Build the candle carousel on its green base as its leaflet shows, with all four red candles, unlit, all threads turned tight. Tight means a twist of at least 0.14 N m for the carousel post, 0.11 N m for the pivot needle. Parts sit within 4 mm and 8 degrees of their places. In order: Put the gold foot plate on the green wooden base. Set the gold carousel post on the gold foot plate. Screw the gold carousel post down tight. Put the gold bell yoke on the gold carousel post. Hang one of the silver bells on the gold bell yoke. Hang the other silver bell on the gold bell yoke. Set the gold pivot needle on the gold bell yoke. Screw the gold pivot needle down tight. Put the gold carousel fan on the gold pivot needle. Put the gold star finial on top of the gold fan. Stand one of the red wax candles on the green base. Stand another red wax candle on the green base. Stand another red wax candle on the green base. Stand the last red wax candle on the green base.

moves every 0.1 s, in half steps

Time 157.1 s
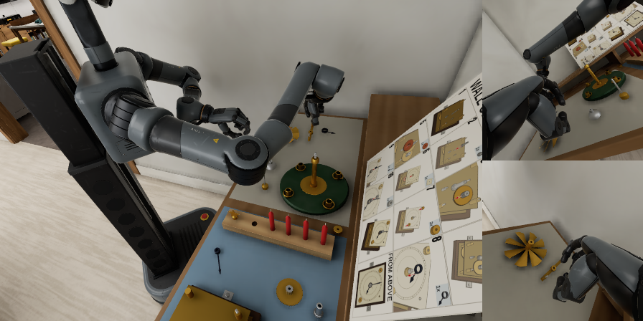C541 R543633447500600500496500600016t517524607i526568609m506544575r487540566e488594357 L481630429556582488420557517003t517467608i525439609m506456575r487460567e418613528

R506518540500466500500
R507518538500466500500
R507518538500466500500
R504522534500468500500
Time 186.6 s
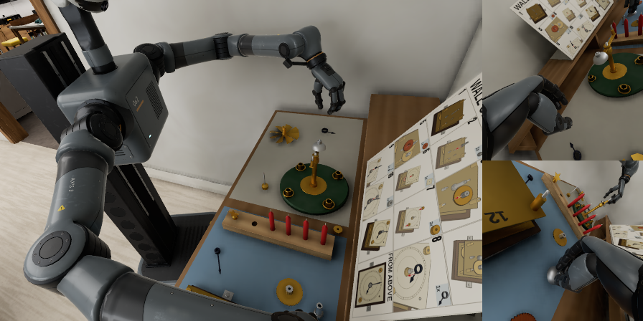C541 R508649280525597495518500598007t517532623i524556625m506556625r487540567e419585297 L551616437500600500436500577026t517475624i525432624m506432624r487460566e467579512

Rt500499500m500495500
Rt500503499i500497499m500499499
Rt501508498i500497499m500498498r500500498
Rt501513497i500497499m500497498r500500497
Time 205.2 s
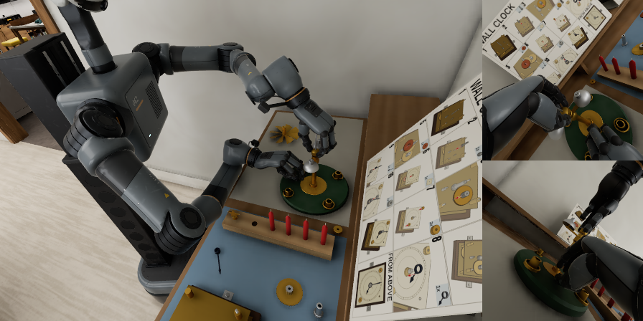C541 R522646391564570468562429468010t517534623i525561624m506561624r487540567e447617330 L532616385505600505424500565014t517469624i525438624m506439624r486457556e476580481

L502504501502510501500
R500510500t498484502 L502504501502512501500
L500502500499514502500
L502504501498520504500
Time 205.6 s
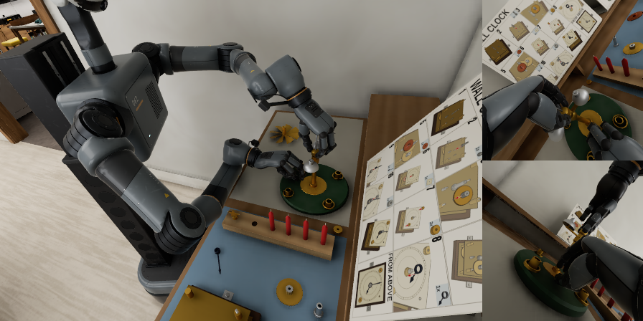C541 R522646391564570468562429468010t517534623i525561624m506561624r487540567e447617330 L532617385504600505431499573014t517469624i525438624m506439624r486457556e476581482

Rt499483502 L502502501498526504500
L502502501496528503500
L502504501496530503500
L502502501497530505500
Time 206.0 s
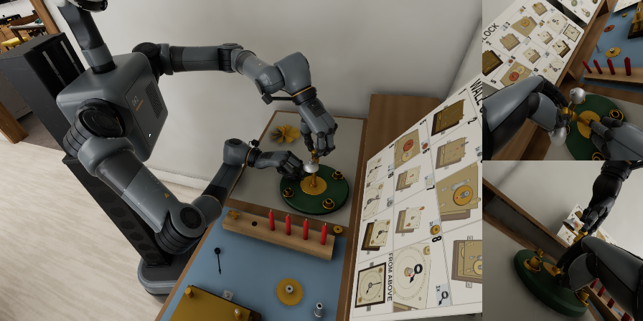C541 R522646391564570468562429468011t517534623i525561624m506561624r487540567e447617330 L532617385502600502449499586014t517469624i525438624m506439624r486457556e475581483

Rt499482503 L502502501497530505500
L502504501496528503500
L502504501496524503500
L500502500499514502500
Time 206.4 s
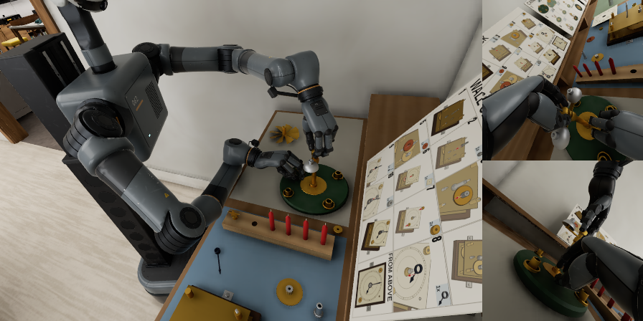C541 R522646391564570468562428468011t517534624i525561624m506561624r487540567e447617330 L532617385500600500467500594014t517469624i525438624m506439624r486457556e475582482

Rt499482502
Rt499481502
hold
Lt499493498i500502500m500505498
R498512499 L498500499499496502500t500498500i500501500m500501500
Rt499481502 L497498501499492502500t500501500i500499500m500499500
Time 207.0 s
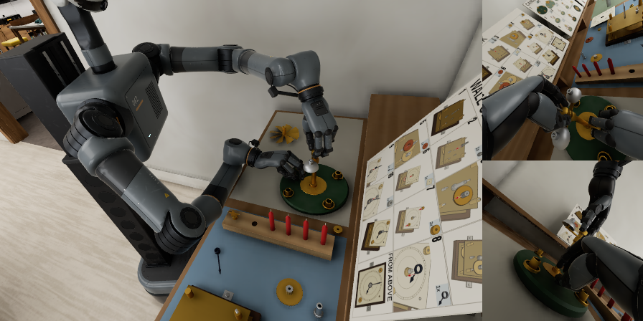C541 R522646391564570468562428468011t517533623i525561624m506561624r487540567e447617330 L532616385500600500466500594015t516469624i525438624m506439624r486457556e475582482

Lt500501500i500499500m500499500
L500500500500486500500t500502500i500498500m500499500e501494507
Rt499480502 L501500498500452500500t500503500i500497500m500499500
L501500498502418501500m500498499
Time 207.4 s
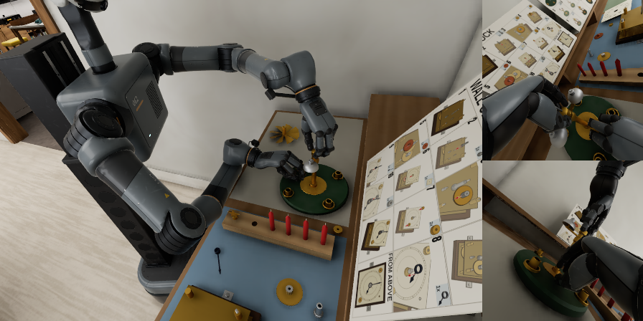C541 R522646391564570468562428468011t517534623i525561624m506561624r487540567e447617330 L532616385500600500450500586020t516472624i525436624m506436625r486457556e475581483

L501500498500404500500i500499500m500498499
L502498496500400500500i500501500
L502500496500398500500
L504500497500398500500
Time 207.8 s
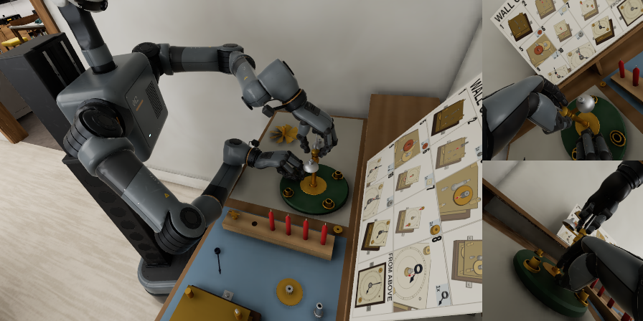C541 R522646391564570468562428468011t517533623i525561624m506561624r487540567e447617330 L532616385499600500404499529022t516473624i525435624m506434624r486457556e476581477

L505500498502400501500t501501500i500499500r500501503e495488417
L504500500502408501500r500501505
L503500499503444499500i500498500m500499500r500502506
Lr500501506
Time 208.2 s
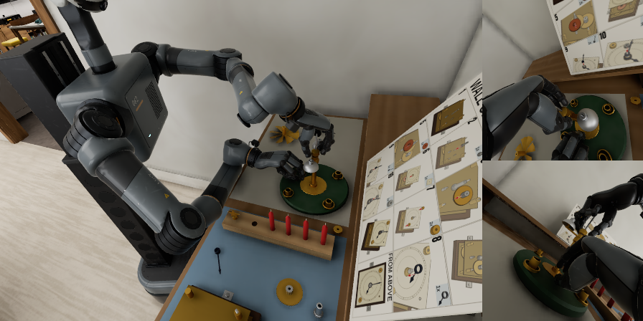C541 R522646391564570468562428468011t518533623i525561624m506561624r487540567e447617330 L532616384500600500405500469024t517474624i525434624m506434624r487459561e474579462

Rt498481503 Lr500501505
Rt497481503
Lr500500502
hold
hold
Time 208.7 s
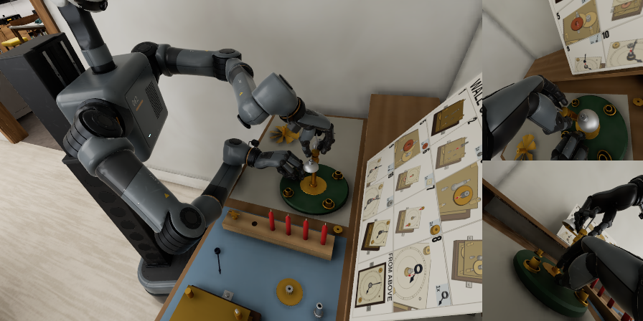C541 R522646391564570468562428468011t517534624i525561624m506561624r487540567e447617330 L532616385500600500405500468024t517474624i525433624m506433624r487460566e474579461

L503500499
hold
hold
L502502501t500498499i500499500
Rt498480501 L502502501500502500500t500494499i500504500m500504500
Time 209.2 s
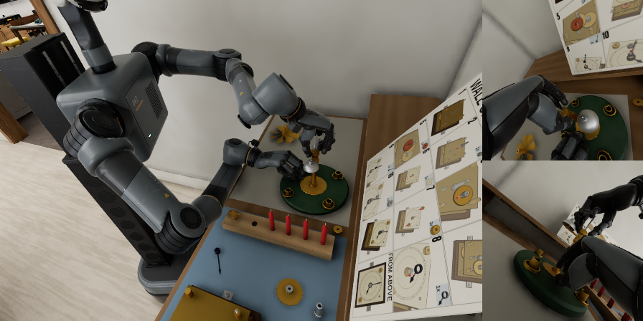C541 R522646391564570468562428468011t517534624i525561624m506561624r487540567e447617330 L533616385500600500405500468023t517473623i525433624m506433624r487460566e474579461

L502502501500506500500t500494500
L502500501500506500500t500496500m500504500
L502500501500506500500t500502500i500504500m500504500
L502502501500506500500i500504500m500504500
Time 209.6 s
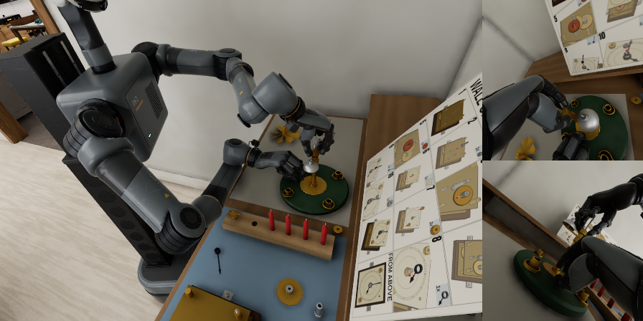C541 R522646391564570468562428468012t517533622i525561624m506561624r487540567e447617330 L533616385500600500404500472017t517471624i525438625m506437625r487460566e474579462

Rt498482503 L502502501500506500500i500504500m500499500
Lt500496500i500500499m500501500
Lt500491498i500502499m500503499r500500499
Rt499482503 Lt501490498r500500497
Lt501493498
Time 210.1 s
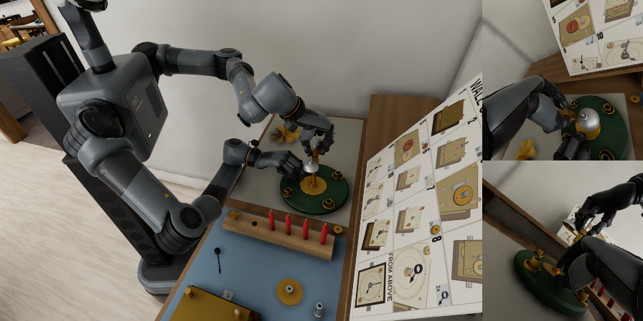C541 R522646391564570468562428468012t517533623i525561624m506561624r487540567e447617330 L533616385500600500403500474015t517470623i525439624m506438625r487460565e475579463

L501500498500508500500t501493498i500504499m500504498r500500497
Rt499482502 L501500498500542500500r500500497
L500500500498578499500r500500497e509500576
L499500502498594499500r500500497
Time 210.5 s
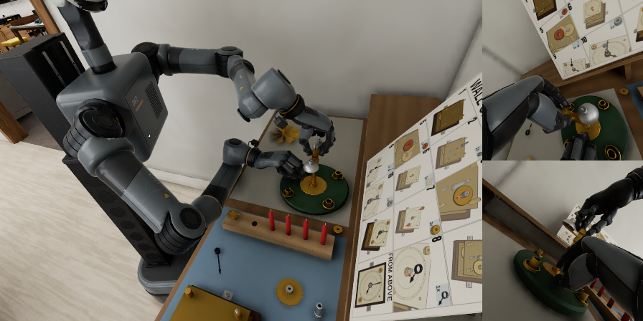C541 R522646391564570468562429468011t517533623i525561624m506561624r487540567e447617330 L532616385500600500400500505014t517469623i525439624m506438624r487460561e476580472

L499500502500598500500t501491498i500504499r500500497
L499500502500598500500t500490497i500505498m500505498
L499500502498598499500r500499498
L501500503497598501500
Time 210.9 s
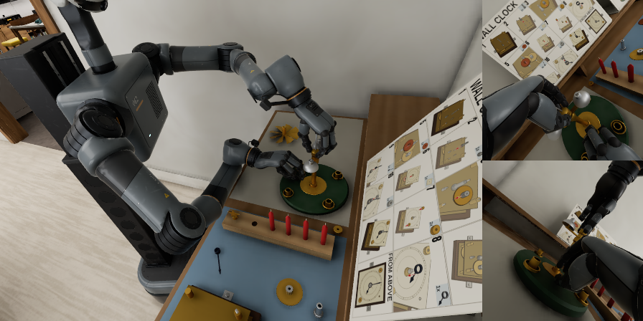C541 R522646391564570468562429468011t517533623i525561624m506561624r487540567e447617330 L532617385501600501430500572014t517469623i525439624m506438624r487459558e475581483

Rt498483503 L501500503497590501500r500499499
L502500501498558499500
Lr500499499
hold
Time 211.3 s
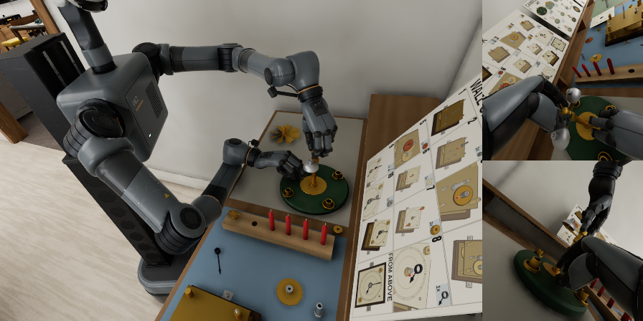C541 R522646391564570468562429468011t517534624i525561624m506561624r487540567e447617330 L532617385501600500468501595014t517469623i525439624m506438624r487458557e476581482

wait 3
Rt499482502 L502500501
hold
hold
R501512498 L502500501500496500500t500495499i500503499m500503499
L502500501499494502500t499500500i500501500m500501500
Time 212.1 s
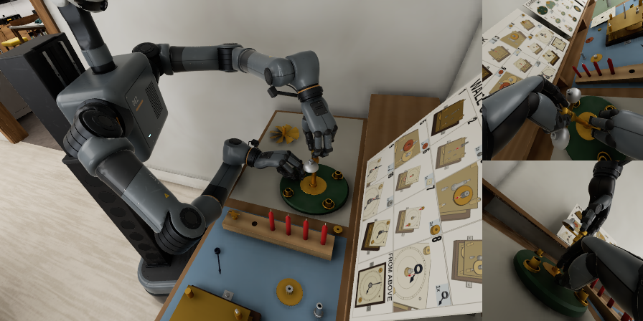C541 R522646391564570468562429468011t517533624i525561624m506561624r487540567e447617330 L532617385500600500466501594014t517469623i525439624m506438624r486458557e476581482

R501510498 Lt500501500i500499500m500499500
Rt499482501 L502500501502492501500t500502500i500498500m500498500
L502500501502458501500t500502500i500498500m500498500
L501500498502422501500i500498500m500498500
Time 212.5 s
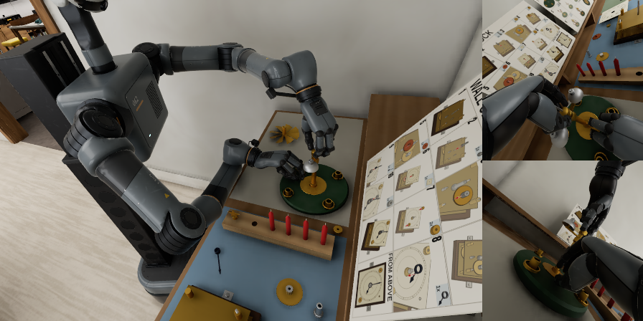C541 R522646391564570468562429468012t517532623i525561624m506561624r487540567e447617330 L532616386500600500452500588019t517471623i525436624m506436625r486458557e475580483

L499502497500406500500
L502502496500402500500e503492474
Rt498484503 L503502495500400500500
L504500497500400500500t500501500i500499500m500499500r500501504
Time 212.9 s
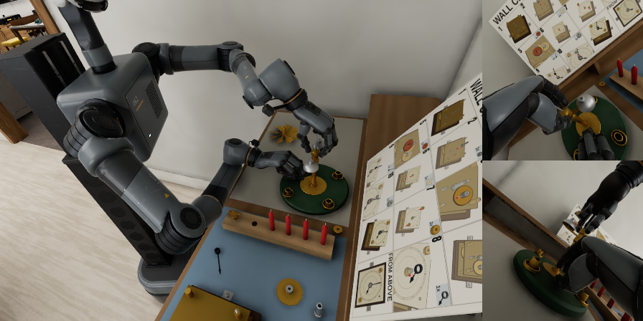C541 R522646391564570468562429468012t517532622i525561624m506561624r487540567e447617330 L532616385500600500406500533021t517472623i525435624m506434625r486458557e476579478

L503502499501398503500r500501505
Rt499485503 L503502499502404501500i500499500m500499500r500501505e492492407
L501502498502438501500i500499500r500501504
L501502498502476501500
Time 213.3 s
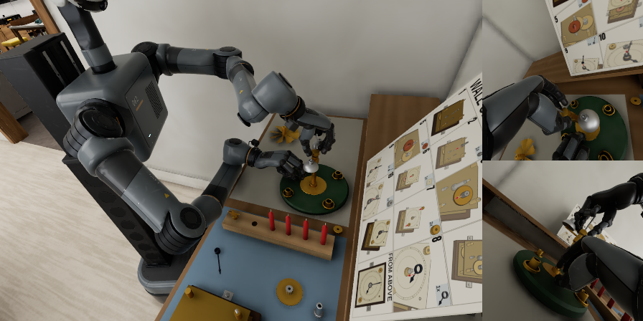C541 R522646391564570468562429468012t517532624i525561624m506561624r487540567e447617330 L533616385500600499405500470023t517473623i525434624m506433625r487459562e475578463

Lr500500503
Rt498485502 L501502503t500501500
Lr500500502
Lt500499500i500501500m500503500r500500502
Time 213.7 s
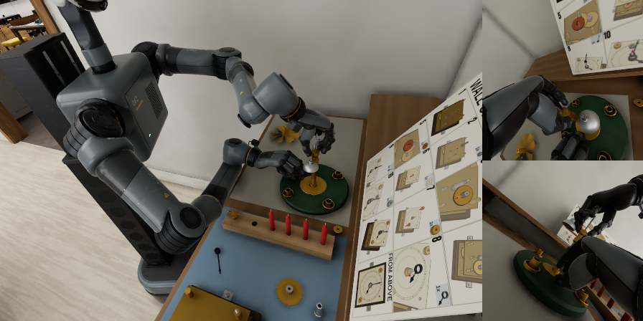C541 R522646391564570468562429468012t517533624i525561624m506561624r487540567e447617330 L533616385500600500406500467023t516473623i525434624m506433625r487459565e474578462

L501502498500504500500t500496500i500504500m500505500
L501500498500506500500m500505500
L502500501500506500500t500496501i500504501m500505500
L502502501500506500500t500501500i500504500m500500499
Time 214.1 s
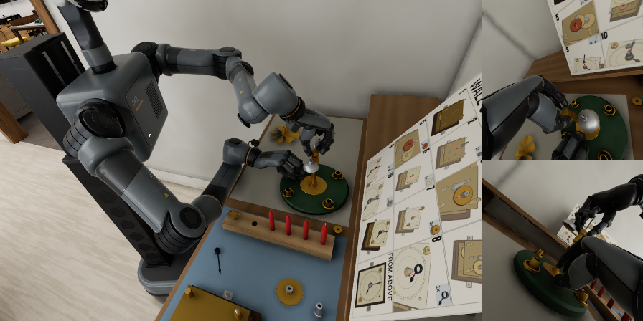C541 R522646391564570468562429468012t517533624i525561624m506561624r487540567e447617330 L533616385500600500405500470017t517471624i525437625m506438625r487459567e475578462

Rt499485502 L502502501500508500500i500505500m500500499
L500502500500508500500t500496499i500502499m500503499
Lt501490498i500503499m500505499r500500498
Lr500500497
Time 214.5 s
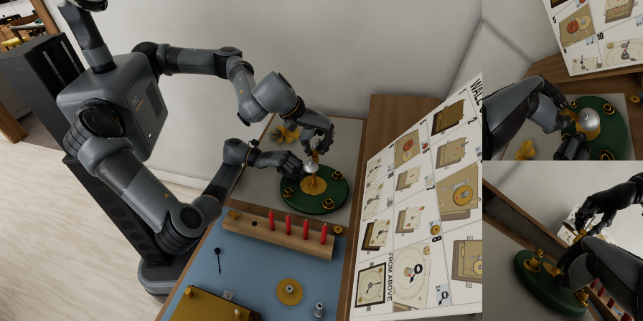C541 R522646391564570468562429468012t517533623i525561624m506561624r487540567e447617330 L533616385500600500403500475015t517470624i525438625m506438625r487459566e475579464

Li500505499m500505499
Lt500491498m500505498r500500497
L503502499500504500500m500506498r500500497
L501502498500538500500i500505498r500500497
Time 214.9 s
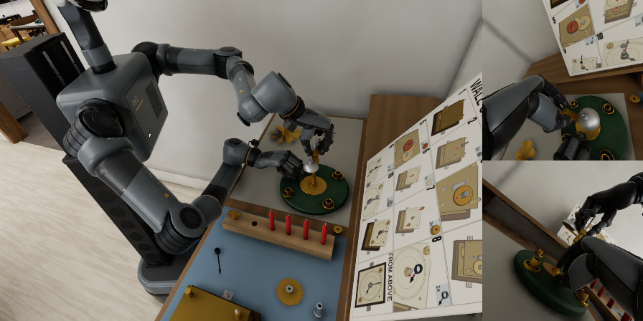C541 R522646391564570468562429468011t517533623i525561624m506561624r487540567e447617330 L533616385501600500403500476014t517470624i525439625m506439625r487459562e475579464

L500502500500576500500t501490497r500500497e508498573
L499500502500594500500t501489497
L499500502500598500500t501488497i500505499m500507498r500499497
L499502502498598499500i499506498m500507497
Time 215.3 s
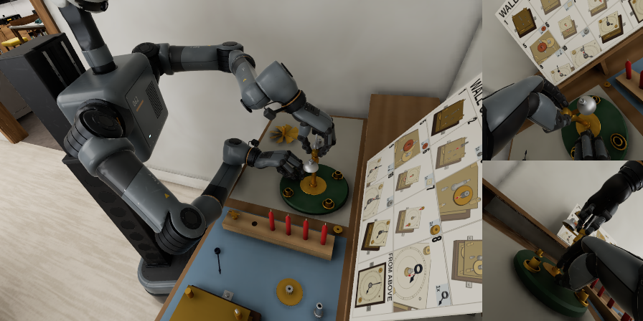C541 R522646391564570468562429468011t517533623i525561624m506561624r487540567e447617330 L532616385500600501408500540014t517469623i525439625m506439625r487459559e476579479

L499502502498598499500r500499498
L501502503499596502500r500499498
L501502503499590502500
L501500503497562501500
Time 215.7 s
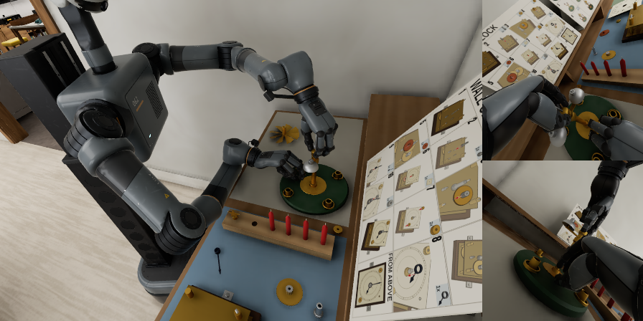C541 R522646391564570468562429468011t517533623i525561624m506561624r487540567e447617330 L532616385500600501458500591013t517469624i525439625m506439625r486458556e476580483

Rt499485501
L500500500
L500500500500500500500
hold
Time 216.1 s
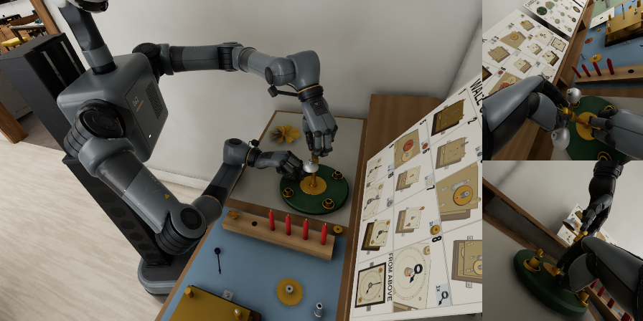C541 R522646391564570468562429468012t517533622i525561624m506561624r487540567e447617330 L532616385500600500468500595014t517469624i525439625m506439625r486457556e476580482

Rt499486503 Lt501490497m500507497
L500500500500496500500t500496499i500502500m500503499
Rt499487503 L502500501500492500500t500501500i500499500m500499500
Lt500501500i500499500m500499500
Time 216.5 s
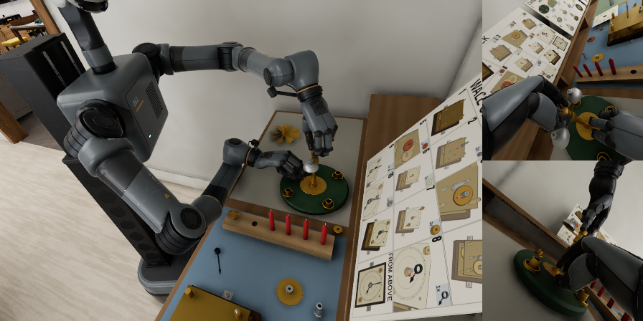C541 R522646391564570468562429468012t517533623i525561624m506561624r487540567e447617330 L532616385500600500464500593016t517470624i525437625m506437625r486457556e476580483

L500502500500496500500t500502500i500498500m500498500
L500502500501468503500t500502500i500498500m500498500e499506506
L503502499501428503500t500504500i500496500m500496500e497516505
L501502498500408500500t500503500
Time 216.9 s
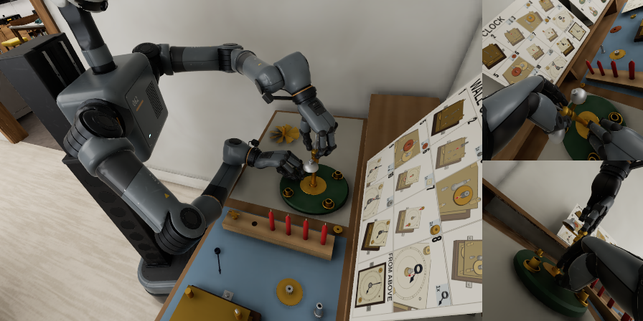C541 R522646391564570468562429468012t517533623i525561624m506561624r487540567e447617330 L532617386499600500434499575023t516473624i525434625m506434625r486457556e475581484

L500500496500402500500r500500501
L503500495500400500500r500501505
L505500496502398501500r500503506
L504500497502398501500m500500499r500502507e498486419
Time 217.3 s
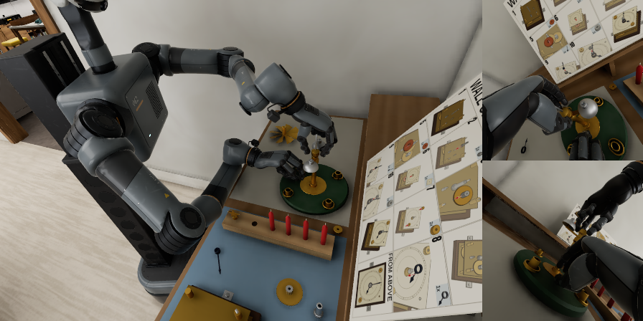C541 R522646391564570468562429468011t517533623i525561624m506561624r487540567e447617330 L532616385499600499400499508025t516474624i525433625m506433625r487460561e475582475

L503502499502400501500r500501505e493480412
L503500499503430499500r500500504
L500500500503472499500t500499500
hold
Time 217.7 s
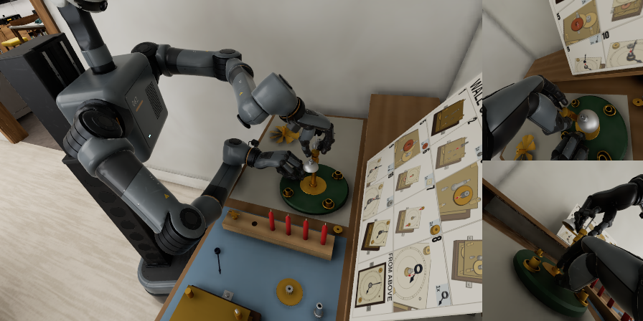C541 R522646391564570468562429468011t517533623i525561624m506561624r487540567e447617330 L532616385501600500405500468025t516474624i525433625m506433624r487460566e474580462

hold
Rt499487503 L503502499500502500500t500499500i500502500m500501500
L501502498500506500500t500495500i499506500m500504500
L500502500502508501500
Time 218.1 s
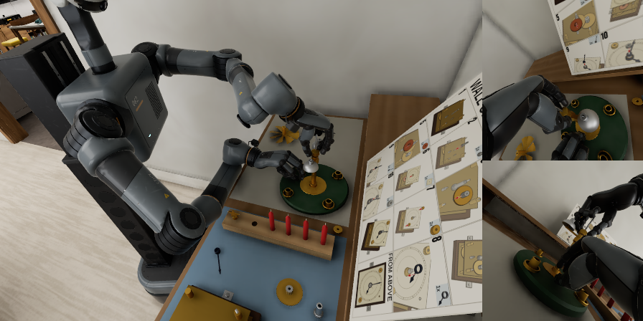C541 R522646391564570468562429468011t517534624i525561624m506561624r487540567e447617330 L532616385501600500405501470019t517471624i525436625m506435624r487460566e474580462

L502502501500506500500t500495500i499506500m500505500
L503500499500506500500t501500500i500502499m500505500
L502502501500506500500t500498499i500503499m500500499
L502502501t500493498i500504499m500501499
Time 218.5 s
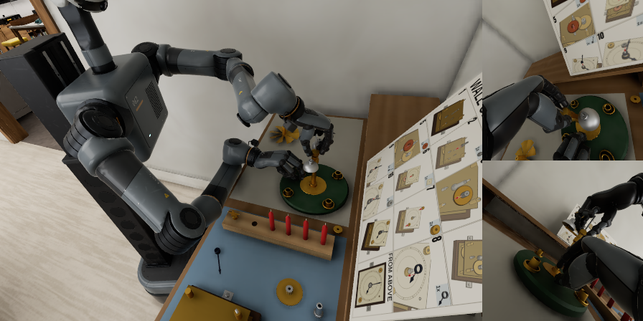C541 R522646391564570468563429468011t517534624i525561624m506561624r487540567e447617330 L532616385501600500403501474016t517470624i525438625m506437624r487460566e475580463

L500502500499502502500t500489497i500506498m500502498r500500497
Rt499486501 L501500498m500503499
Lt501491498r500500497
Rt499485501 L502500501500506500500r500500497
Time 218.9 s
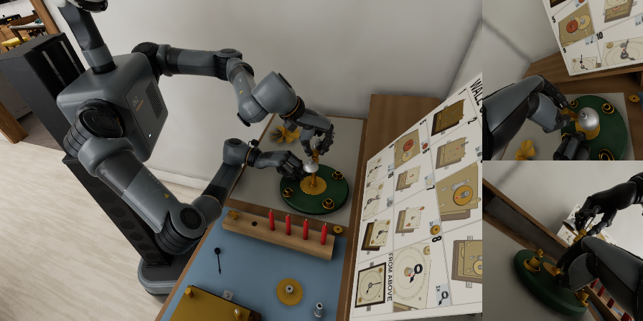C541 R522646391564570468563429468011t517533623i525561624m506561624r487540567e447617330 L532616385500600500403500476014t517469623i525439625m506437624r487460563e475580464

L502500501500542500500r500500497e507496542
L500500500501578498500r500500497
L499500502499594497500t501490497m500504499r500500497
L501500503498598499500t501489497i500506499
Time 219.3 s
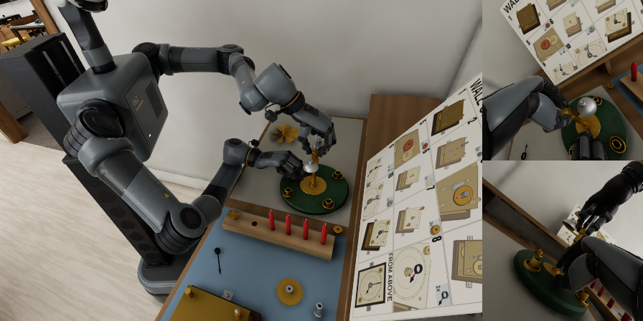C541 R522646391564570468562429468012t517533623i525561624m506561624r487540567e447617330 L532616385500600500406500533014t517468623i525439624m506437624r487460559e476580476

Rt499486503 L501500503500598500500t501488496m500505498r500499498
L501500503500598500500t501489497e499494536
Rt499487503 L503502504497598501500r500499499
L503500504497590501500i499507498r500499499
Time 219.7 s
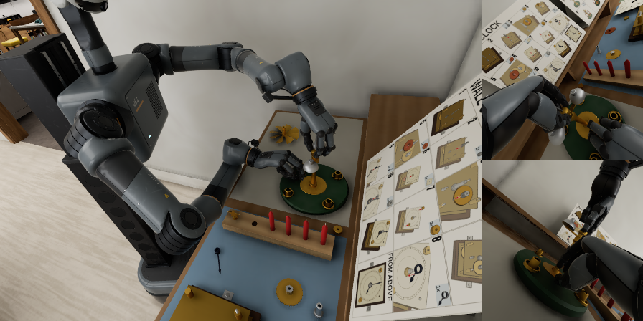C541 R522646391564570468562429468011t517533623i525561624m506561624r487540567e447618330 L532617386500600500452500588014t517468623i525438625m506437624r487459557e476580484

L502500501498556499500
L503500499498520499500
L502500501
hold
Lt500492498i500505499m500504499r500499500
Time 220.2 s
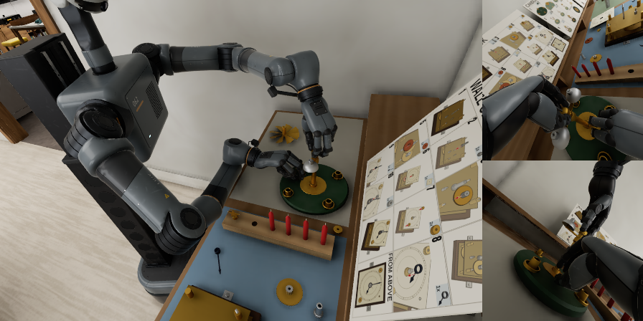C541 R522646391564570468562429468011t517533624i525561624m506561624r487540567e447618330 L532616386500600499468501595014t517468623i525439625m506437624r487458557e476580482

Rt499486502 L502500501502496501500t500497499i500502499m500501499
L502500501502492501500t500501500i500499500m500499500r500501500
Lt500501500i500499500m500499500r500501500
L502502501499492502500t500502500i500498500m500498500
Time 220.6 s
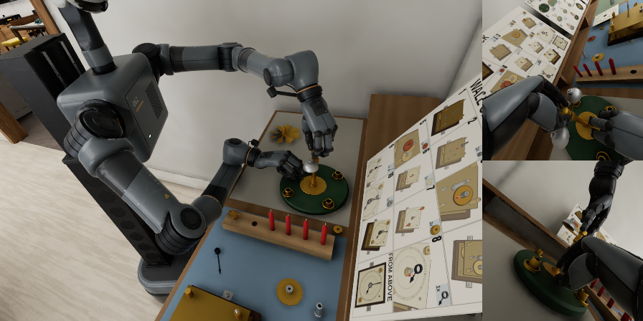C541 R522646391564570468562429468011t517533624i525561624m506561624r487540567e447618330 L532616386500600500464500593017t517470624i525437625m506436624r487458557e476580483

L503502499500460500500t500502500i500498500m500498500
L503502499500424500500t500503500i500497500m500497500
L502500496499406502500i500497500m500499500
Rt498485501 L502500496499400502500i500499500
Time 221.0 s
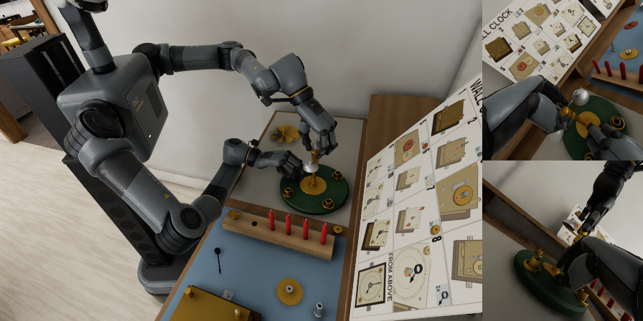C541 R522646391564570468562429468011t517533624i525561624m506561624r487540567e447618330 L532616386500600500425500566023t517473624i525434625m506433624r487458557e476580483

L503502495502400501500i500498500r500501503
L503502495502400501500i500499499r500501505e501490432
Rt499486502 L502502496502398501500r500501507
L503500499502402501500r500501506
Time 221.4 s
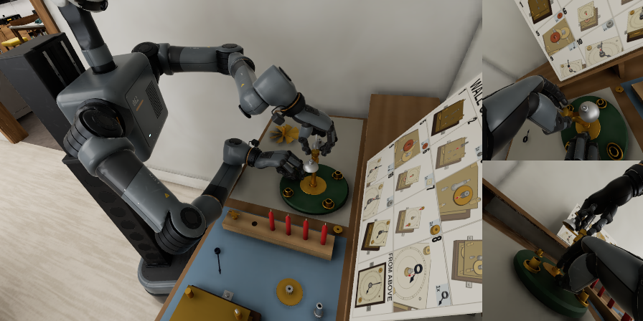C541 R522646391564570468562429468012t517532623i525561624m506561624r487540567e447617330 L533616385500600499400500495024t517473624i525433625m506433624r487460562e476579470

Rt499487503 L500502500502436501500r500500504
hold
hold
Lr500500501
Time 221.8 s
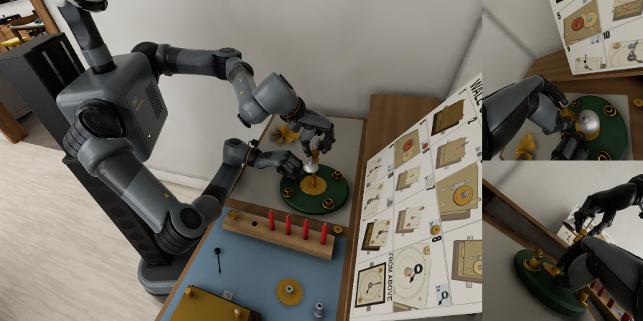C541 R522646391564570468562429468012t517533623i525561624m506561624r487540567e447617330 L533616385500600499405500468024t517473624i525432624m506433624r487460566e474579462

Lt500498500i500501500m500502500
Lt500495500i500504500m500505500
L501502498500504500500
L502502501500508500500t500501500i500504500m500505500
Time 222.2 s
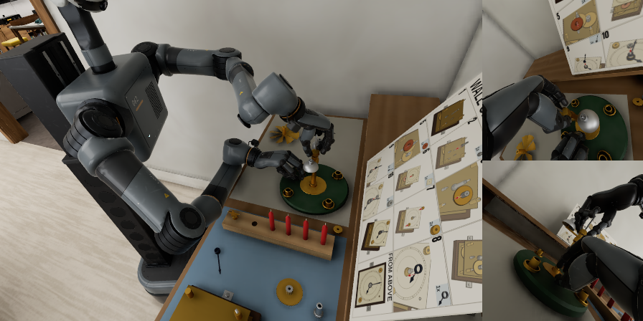C541 R522646391564570468562429468011t517533623i525561624m506561624r487540567e447617330 L533616385500600500405500469018t516470624i525435624m506437625r487460566e474579462

L502500501500508500500t500501500i500504500m500500499
L502500501500506500500i500504500m500499500
L501502498500506500500i500505500
Lt501496499i500501500m500502500
